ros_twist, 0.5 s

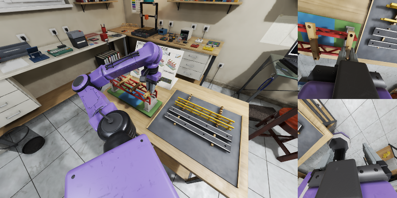R 398 -256 242, 0 0 -100, -1 -100 0, 94. L 300 448 161, 0 0 -100, 44 -90 0, 15. Head 62 47. Camera 87 70 548, 32 60 -73, 88 -47 0

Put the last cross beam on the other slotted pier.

right_twist: {linear: {x: 0.000, y: 0.000, z: 0.000}, angular: {x: 0.00, y: 0.00, z: 0.00}}
right_gripper: {position: 0.094}
left_twist: {linear: {x: 0.000, y: 0.001, z: -0.017}, angular: {x: 0.00, y: 0.00, z: 0.00}}
left_gripper: {position: 0.000}
head: {pan: 0.00, tilt: 0.00}
